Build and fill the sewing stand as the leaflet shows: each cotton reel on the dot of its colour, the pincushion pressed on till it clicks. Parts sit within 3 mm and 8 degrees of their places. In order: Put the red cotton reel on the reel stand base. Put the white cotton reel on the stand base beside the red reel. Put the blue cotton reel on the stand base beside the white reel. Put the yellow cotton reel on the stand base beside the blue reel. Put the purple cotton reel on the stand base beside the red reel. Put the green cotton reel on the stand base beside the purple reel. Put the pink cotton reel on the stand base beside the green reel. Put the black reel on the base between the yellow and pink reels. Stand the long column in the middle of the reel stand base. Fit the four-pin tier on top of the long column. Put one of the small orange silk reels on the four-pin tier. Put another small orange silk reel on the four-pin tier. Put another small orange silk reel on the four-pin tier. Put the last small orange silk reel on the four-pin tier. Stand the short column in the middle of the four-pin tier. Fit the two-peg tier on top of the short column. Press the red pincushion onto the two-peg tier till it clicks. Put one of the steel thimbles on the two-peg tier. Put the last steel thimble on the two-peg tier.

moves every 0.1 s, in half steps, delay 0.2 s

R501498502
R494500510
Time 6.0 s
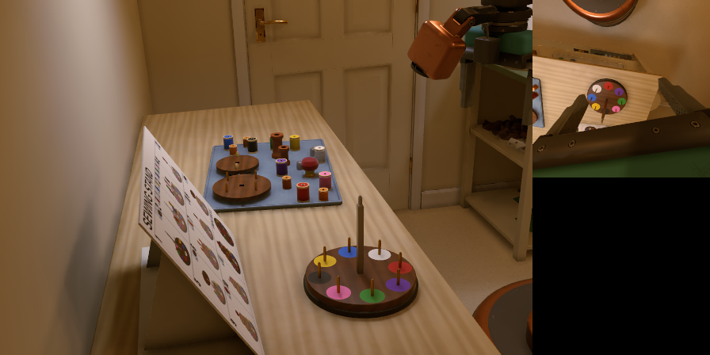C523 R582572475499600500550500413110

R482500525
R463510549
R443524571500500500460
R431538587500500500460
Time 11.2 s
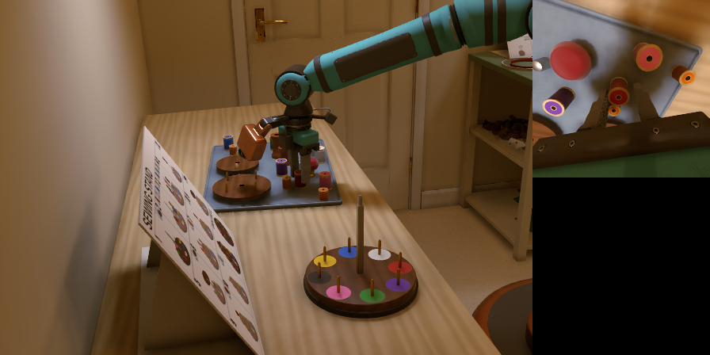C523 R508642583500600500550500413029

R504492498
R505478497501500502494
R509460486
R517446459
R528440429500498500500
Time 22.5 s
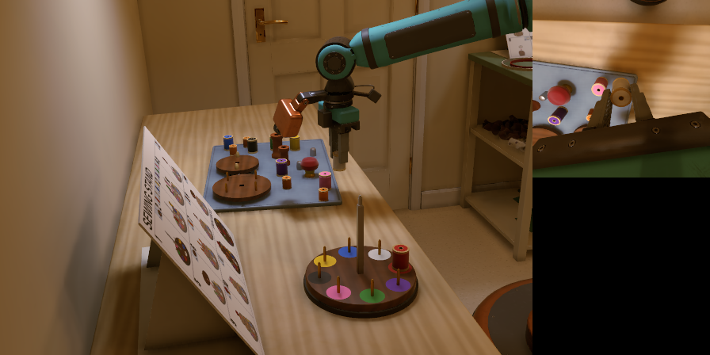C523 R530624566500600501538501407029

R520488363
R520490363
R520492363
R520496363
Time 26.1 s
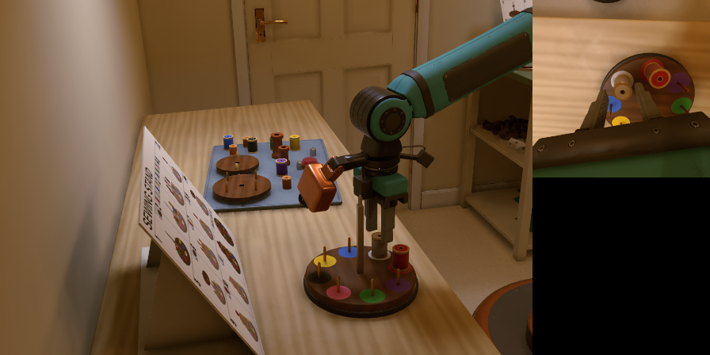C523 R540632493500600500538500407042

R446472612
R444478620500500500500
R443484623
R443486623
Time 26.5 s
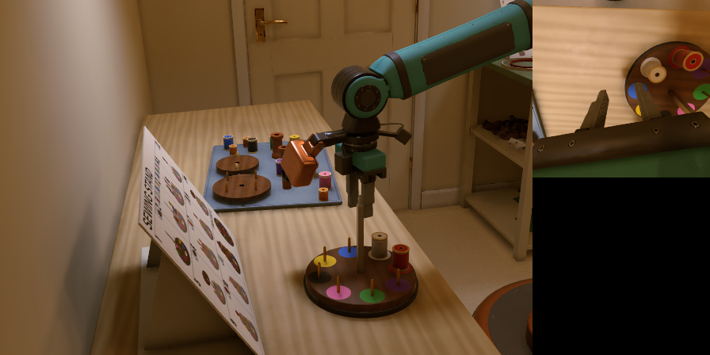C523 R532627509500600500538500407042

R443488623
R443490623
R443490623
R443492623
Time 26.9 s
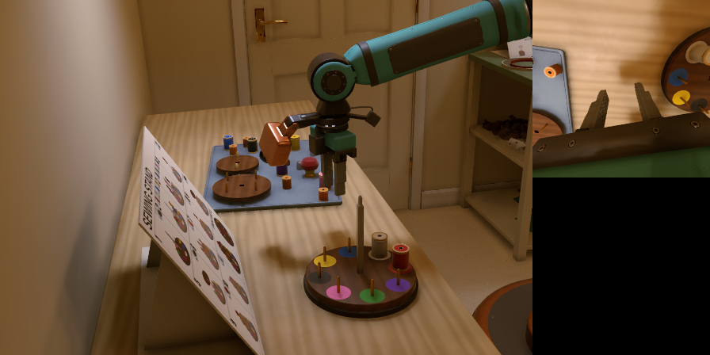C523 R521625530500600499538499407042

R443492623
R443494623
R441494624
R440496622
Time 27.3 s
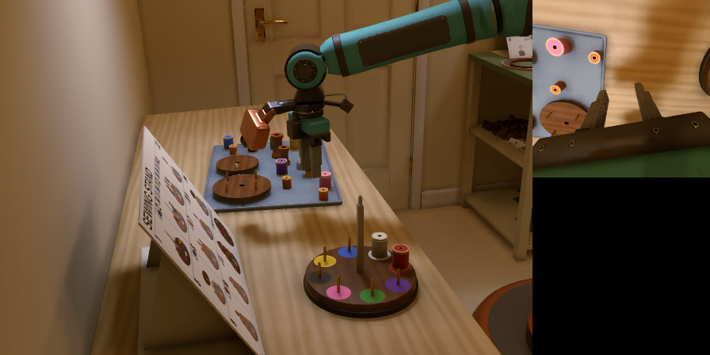C523 R511623551500600499538499407042

R442498621
R442498621
R443498623501498502500
R443498623
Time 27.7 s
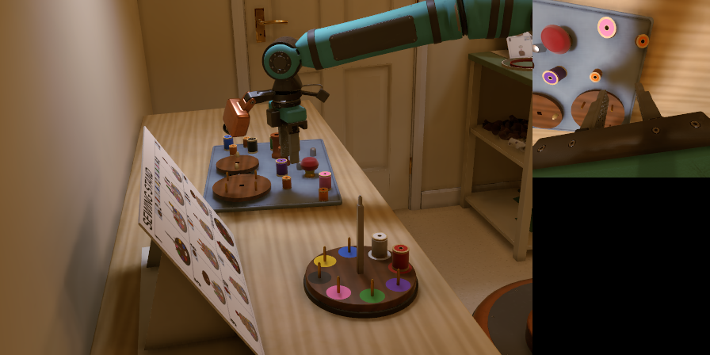C523 R500623573501600500538499407042

R443500623
R445500622
R442502621
R444502620
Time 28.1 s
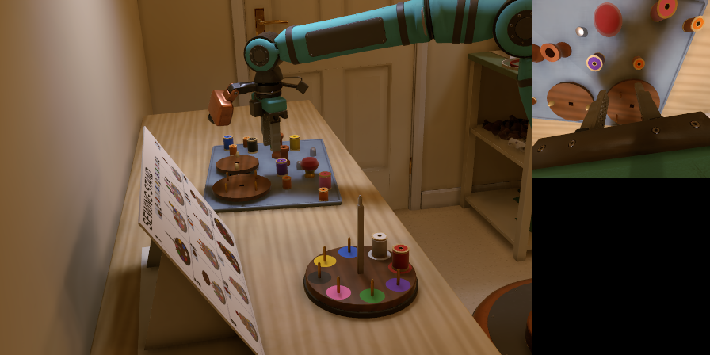C523 R490623594500600499538499408042

R444504620
R445504622
R445506622
R443506623
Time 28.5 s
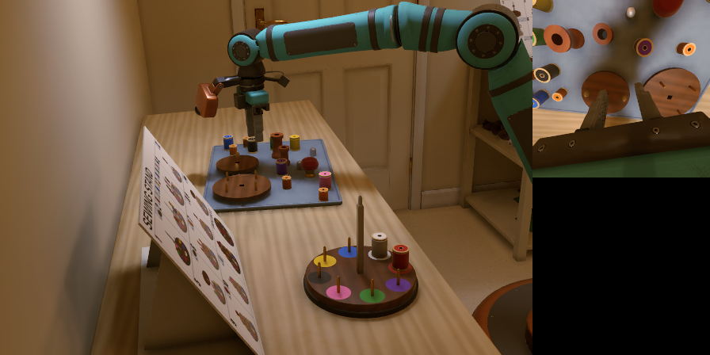C523 R479624616500600500538500408042

R442510621
R442512621
R445516618
R447520617
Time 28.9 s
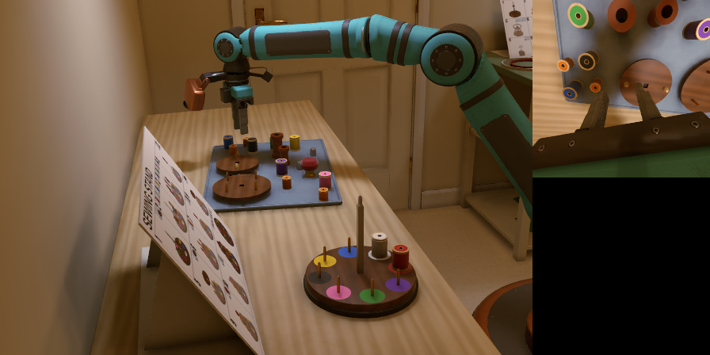C523 R469626637500600500538500408042

R455526599
R467530574
R483522541
R493510517
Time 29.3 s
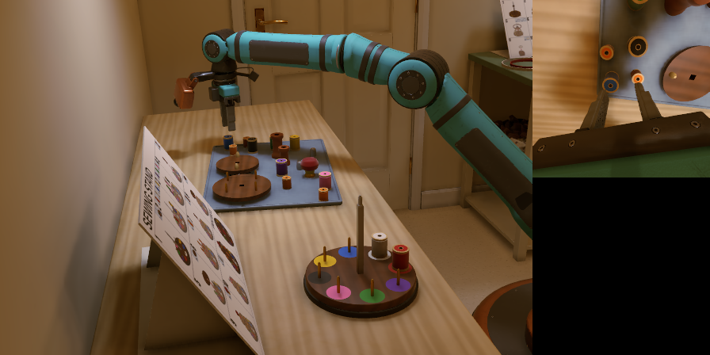C523 R460630657500600500538500408042

hold
hold
hold
R505504497
R509514495
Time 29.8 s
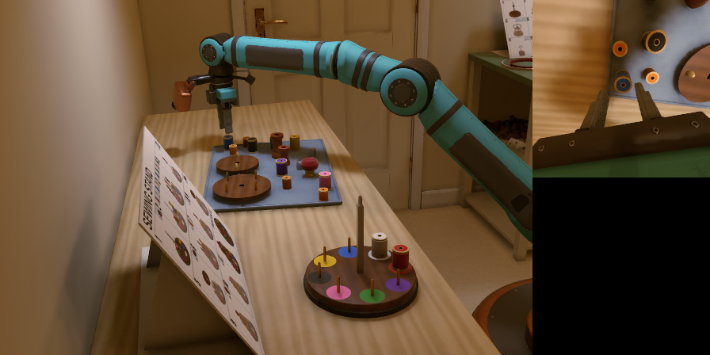C523 R458633660500600500538500408042

R509526495
R507536496
R504536498
R504528498
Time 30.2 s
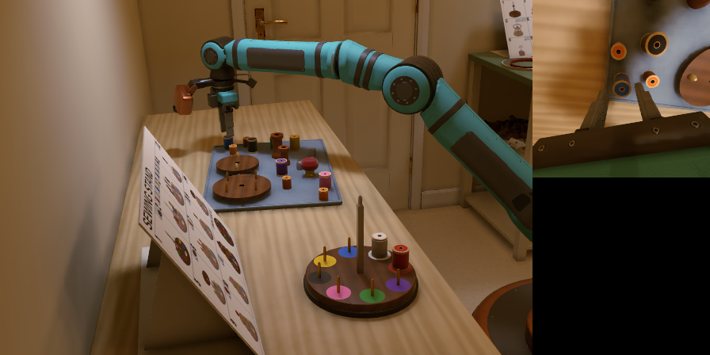C523 R459636660500600500538500408042

R502516499
R502506499500500500482
hold
hold
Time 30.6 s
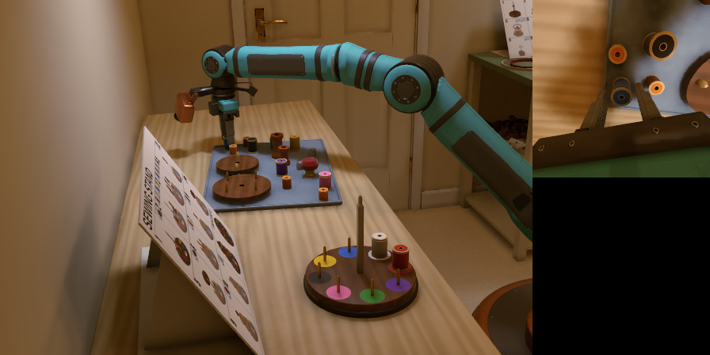C523 R459641659500600500538500408042

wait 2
R504484500500500500494
R504464500
R505446493
R509438484
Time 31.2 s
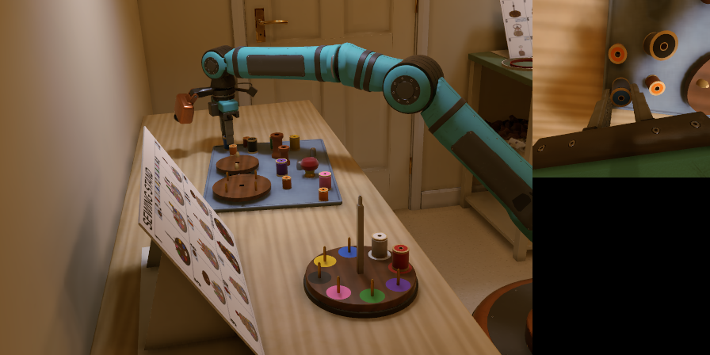C523 R459641659500600500538500408028

R519444456
R533450426501498502500
R543458398501494502500
R549466383501492502500
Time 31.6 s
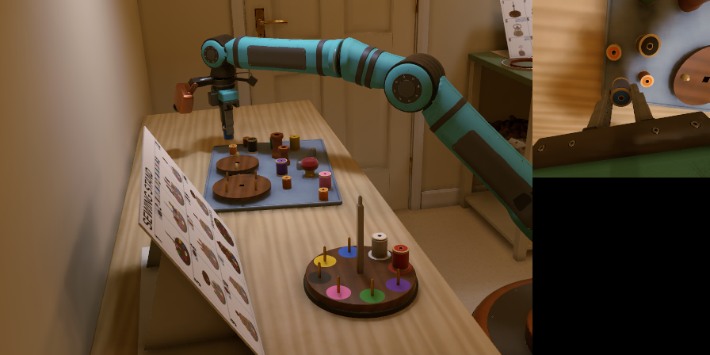C523 R460633657501600500538500408028

R552472380500492500500
R551476378497492499500
R551478378497492499500
R552482377498490501500
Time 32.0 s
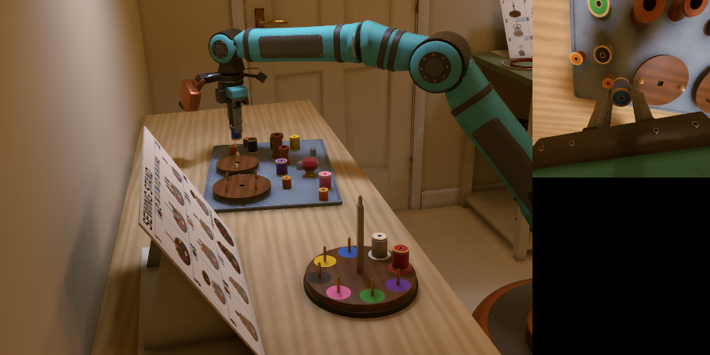C523 R467627638500600501542501409028

R553484379500490500500
R552484377500490500500
R552484380500492500500
R552486377498492501500
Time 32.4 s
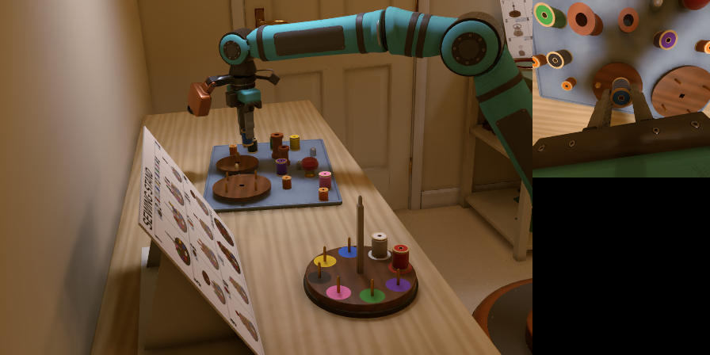C523 R476624617500600500547500412028

R552486377498492501500
R552488377498492501500
R552488377499490498500
R552490377499490498500
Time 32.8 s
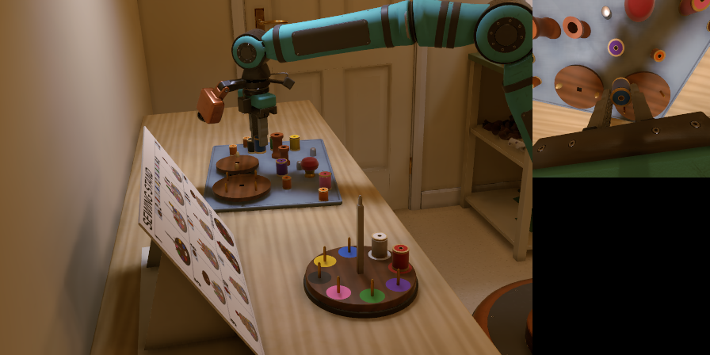C523 R485622596500600501551501414028

R552490377500490500500
R551492378498492501500
R552492377498492501500
R553494379497492499500
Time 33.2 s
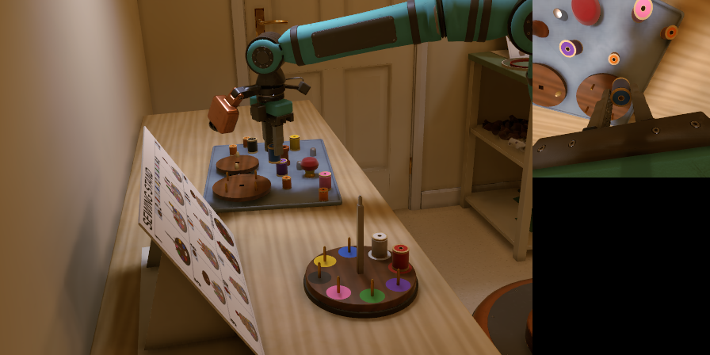C523 R494621575500600501556501417028

R552494377500492500500
R551496378500490500500
R551496378500490500500
R553496379497490499500
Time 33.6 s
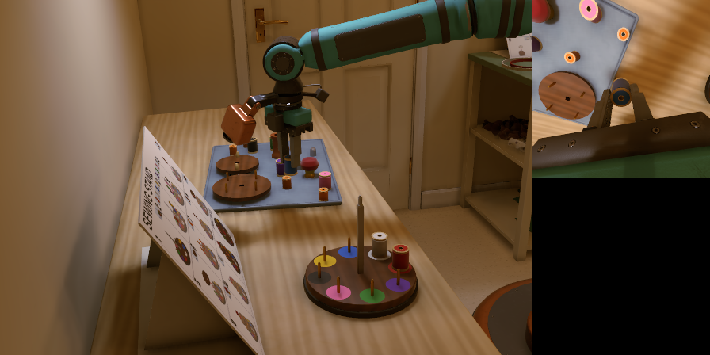C523 R503620553500600501560500420028

R553500379497492499500
R552500377498492501500
R551504378498492501500
R552504377500492500500
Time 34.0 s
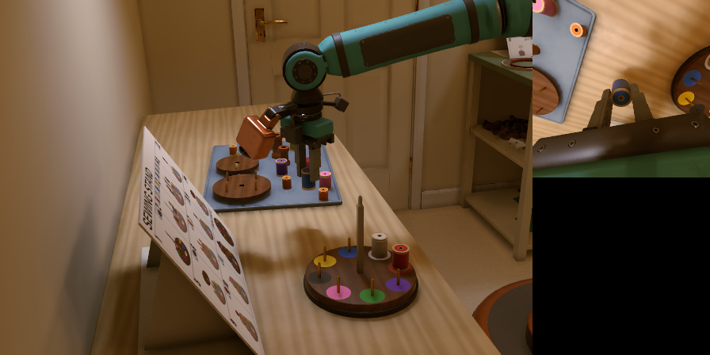C523 R511620532500600501565500424028

R552510380499492498500
R550514381499494498500
R542520401497496499500
R531524427
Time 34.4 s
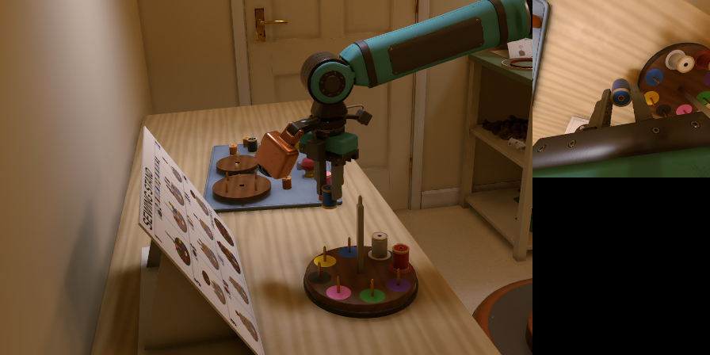C523 R520622511500600501569501427028

R519522458498498501500
R509512479
hold
hold
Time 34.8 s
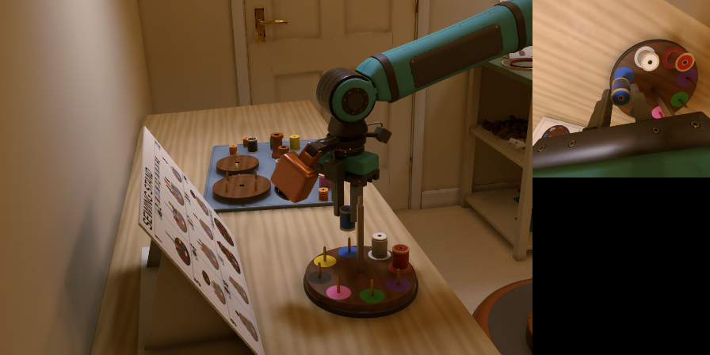C523 R526626497500600500570500429028

hold
R501500502
R501508502
R501518502
R503524501
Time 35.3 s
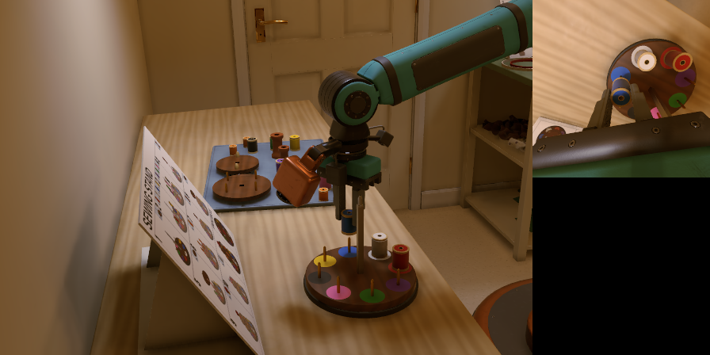C523 R526627496500600500571500429028

R503526501
R502532499
R502538499
R502536499
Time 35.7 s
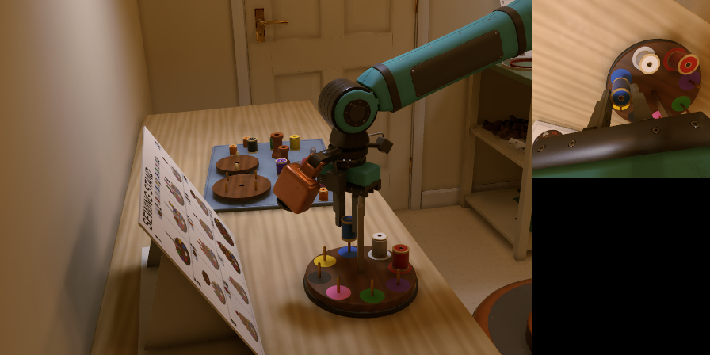C523 R526631496500600500571500429028

R503526501
R503512501
R503504501
hold
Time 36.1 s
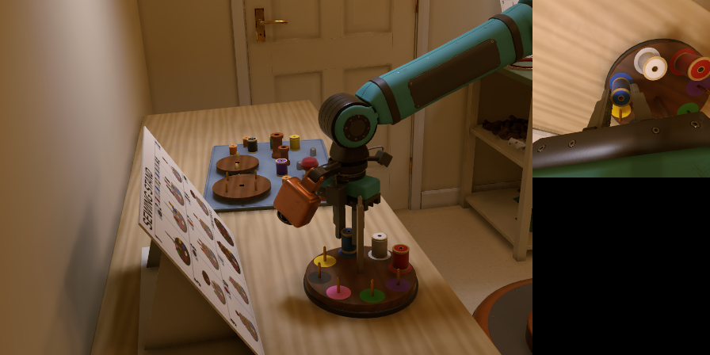C523 R526637496500600500571500429028

hold
R502498499500500500514
hold
hold
R503498501
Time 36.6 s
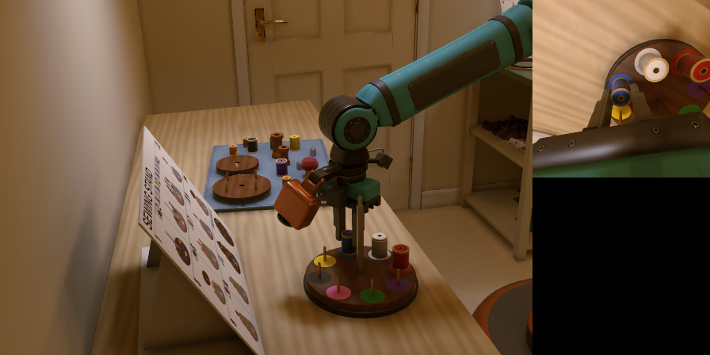C523 R526638496500600500571500429037

R503494501
R503476501
R500458504
R499448523
R496450548500502500500
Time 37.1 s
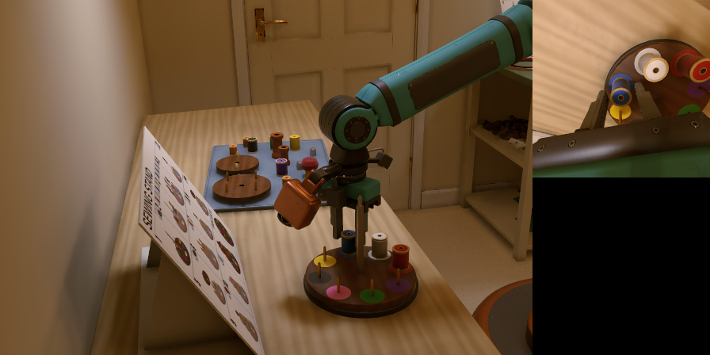C523 R526637496500600500571500429042

R491460582500504500500
R489468608500508500500
R487476625500508500500
R487480629500510500500
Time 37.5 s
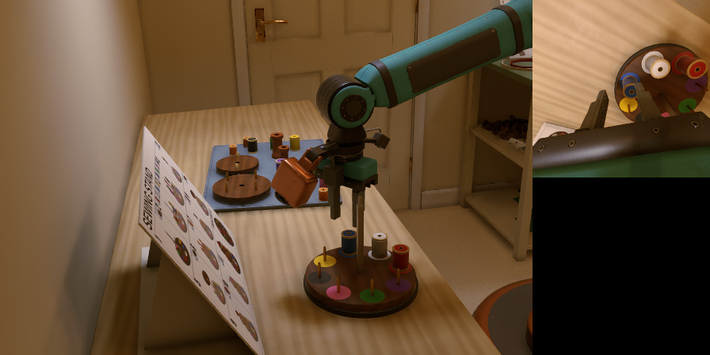C523 R525629503500600500570500428042

R485484630500510500500
R485486630502510499500
R486490632503510501500
R486492632503510501500
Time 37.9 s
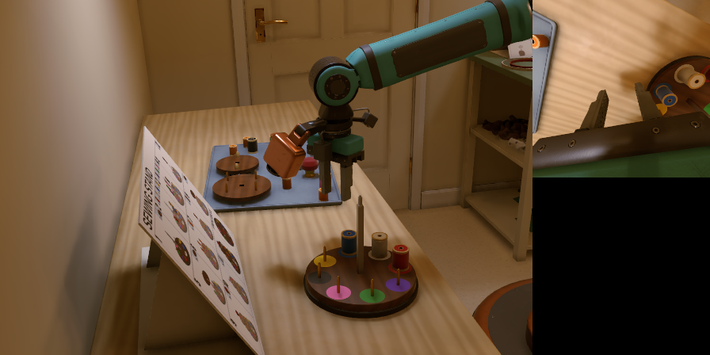C523 R523625524500600499566499425042

R486494632503510501500
R486494632502510499500
R486496632502510499500
R486496632503510501500
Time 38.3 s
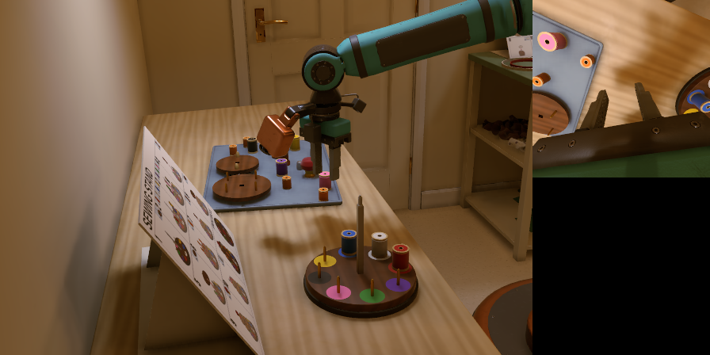C523 R520624547500600499561499421042

R486498632503510501500
R488498631503510501500
R486498632502510499500
R485502630502510499500
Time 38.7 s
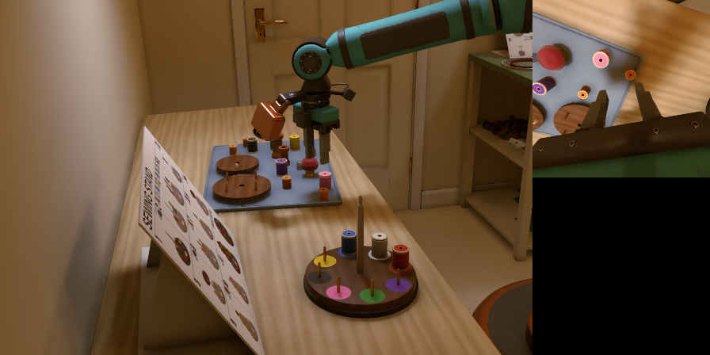C523 R517624570500600499556499417042

R485502630501510502500
R485504630501510502500
R488504631503510501500
R486506632502510499500
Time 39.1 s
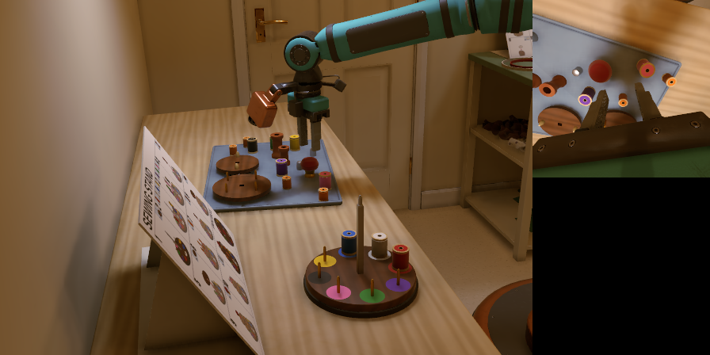C523 R514624593500600499551499414042

R488508631502510499500
R485508630502510499500
R487512629503512501500
R486516627503510501500
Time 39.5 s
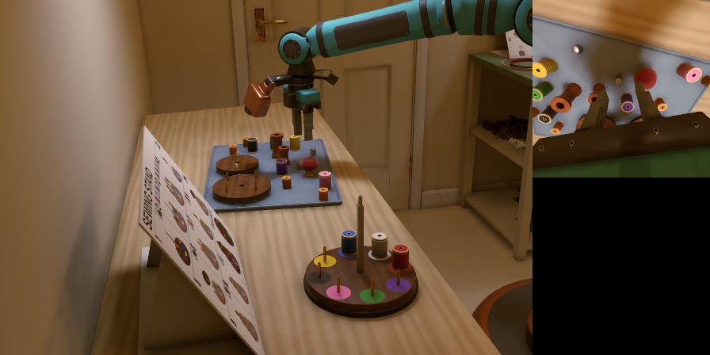C523 R511625616500600499545499411042

R488520626501508502500
R488526618500506500500
R491530591
R495528559
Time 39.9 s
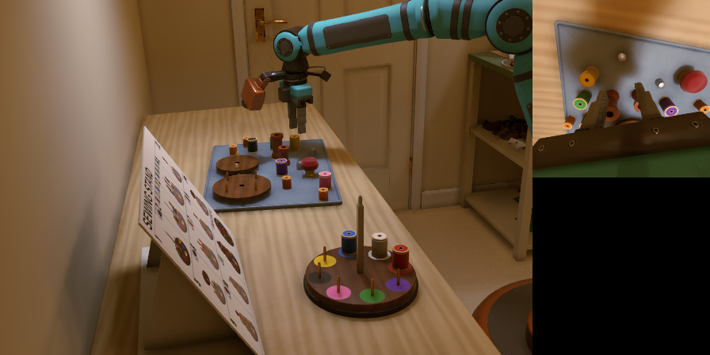C523 R509628638500600500540500408042

R499516528503502501500
hold
hold
hold
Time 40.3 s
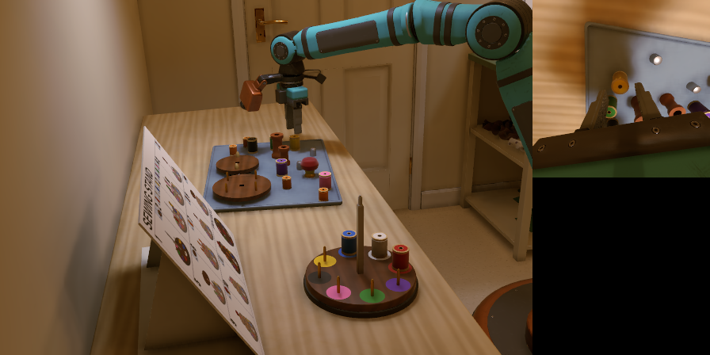C523 R507633651500600499538499408042

R502500499
R504510498
R504522498
R504530498
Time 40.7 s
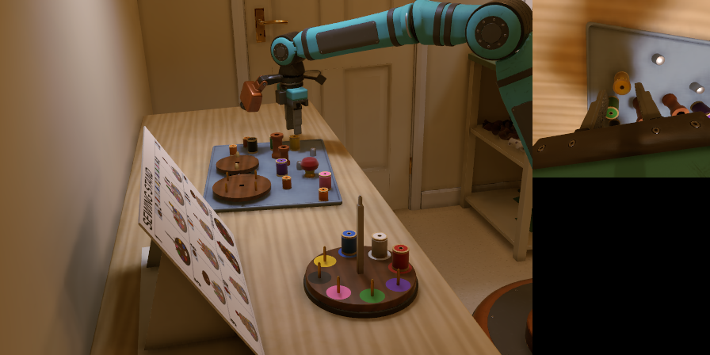C523 R507634651500600500537500407042

R504532498
R502526499
R504520498
R502510499
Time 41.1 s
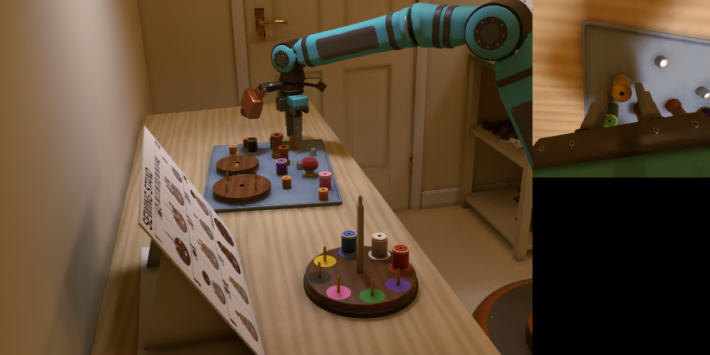C523 R507639651500600500537500407042

R502504499500500500481
R502498499
hold
hold
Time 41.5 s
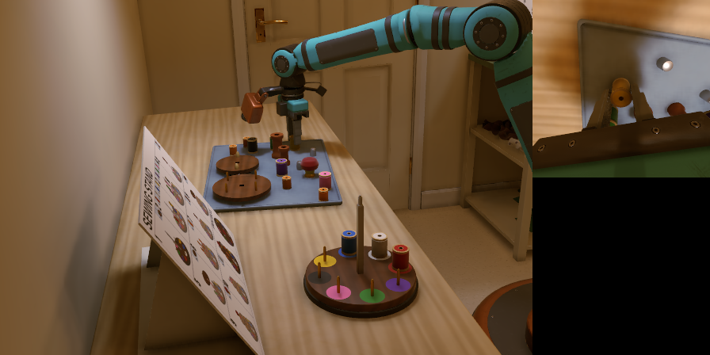C523 R507642651500600500537500407029

R502492499501500502493
R503476496501500502504
R503456485
R504440452500500500500
R505436420
R505444391
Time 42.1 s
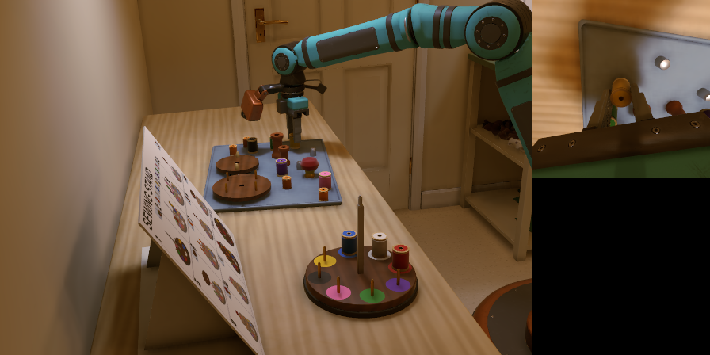C523 R507639650500600500537500407029

R508452378500502500500
R507464372
R508468371498504501500
R508474371498504501500
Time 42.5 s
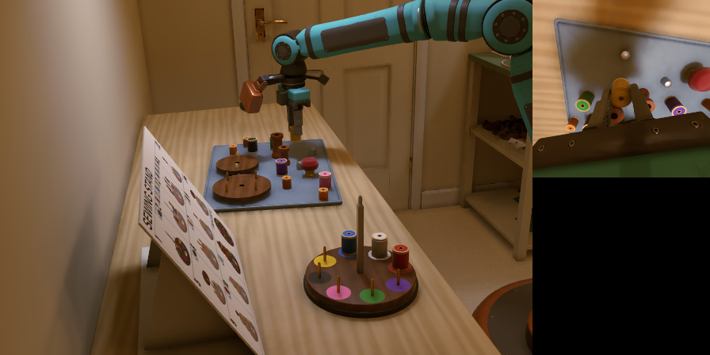C523 R508629634500600501537501407029

R508476369
R507478367499504498500
R508480366
R507482367498504501500
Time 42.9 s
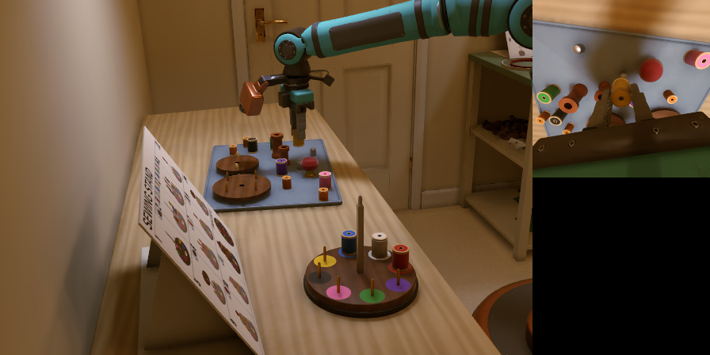C523 R509625612500600501535501406029

R509484368498504501500
R507486367
R508488366
R507490367498502501500
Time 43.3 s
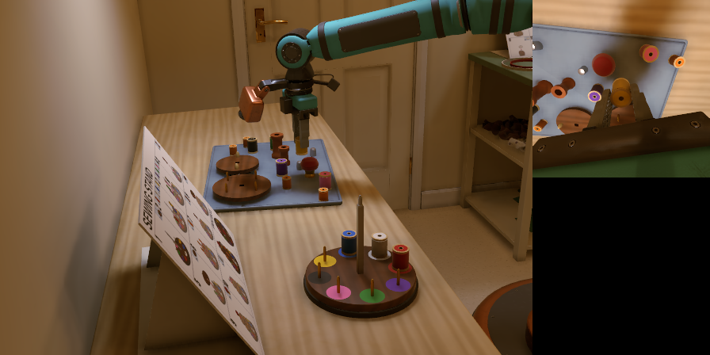C523 R510622589500600501533501406029

R509490368498504501500
R507492367
R507492367500504500500
R507494367
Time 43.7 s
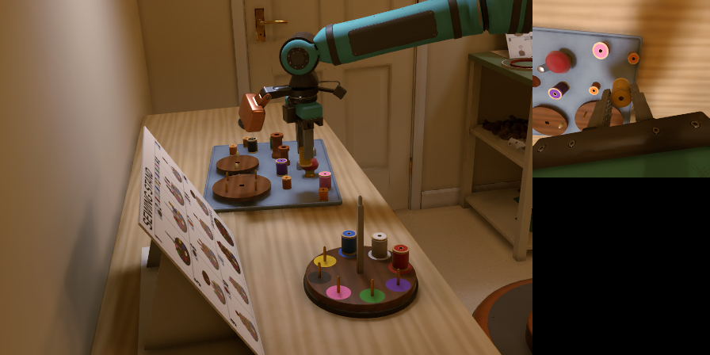C523 R511621566500600501532501405029

R508494366500504500500
R508496366
R507498367498504501500
R507500367
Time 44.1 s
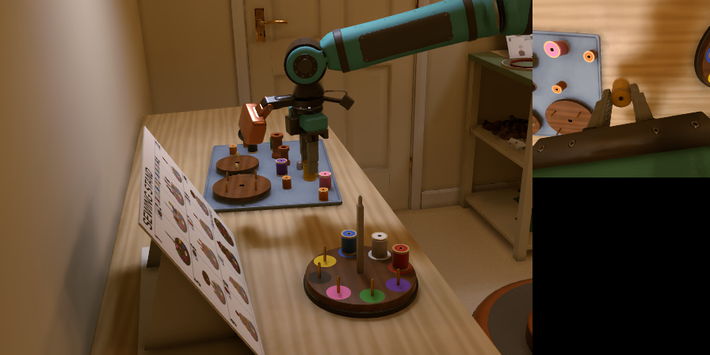C523 R512620542500600501530501405029

R507502367497504499500
R507506367
R507510367497504499500
R506514370
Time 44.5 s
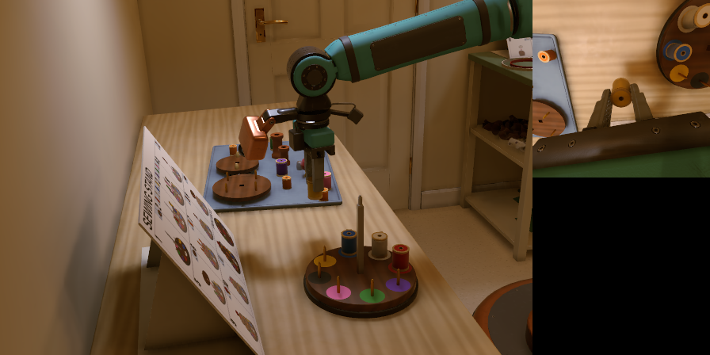C523 R513620519500600501528501404029

R506520379498502501500
R505524407
R505526436
R504518469
